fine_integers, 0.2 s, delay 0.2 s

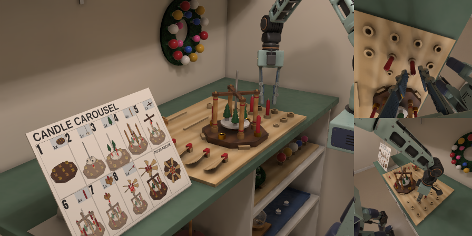R 450 -199 89, -12 22 -97, -87 -50 0, 32. Base. Camera -272 1395 649, 55 -76 -35, -81 -59 0
45047,-19880,8915,-25914,15042,3203,3168,0,0,0

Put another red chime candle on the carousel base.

44947,-19870,7515,-25912,15043,3191,970,-9,5,0
